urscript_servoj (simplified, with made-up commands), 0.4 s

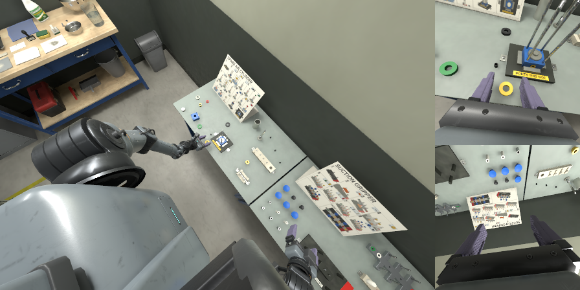R joints -38 11 12 136 -22 -51 27, 363 -299 393, 71 0 -71, 0 100 0, 94. L joints 3 32 -72 42 38 3 -107, 354 397 46, 79 0 -62, -1 -100 0, 56. Torso joints 780. Base. Head 53 71. Camera 191 42 1064, 19 26 -95, 80 -60 0
right: servoj([-0.6700, 0.2004, 0.2101, 2.3752, -0.3763, -0.8853, 0.4727])
right: rq_move(0)
left: servoj([0.0504, 0.5618, -1.2598, 0.7248, 0.6609, 0.0576, -1.8675])
left: rq_move(104)
set_torso([0.780])
set_base([0.000, 0.000, 0.0000])
set_head([0.9309, 1.2443])

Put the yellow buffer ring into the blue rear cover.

right: servoj([-0.6705, 0.1991, 0.2083, 2.3753, -0.3740, -0.8853, 0.4702])
left: servoj([0.0913, 0.3643, -1.1950, 0.3541, 0.6508, 0.2460, -1.8305])
set_base([0.000, 0.000, -0.0001])
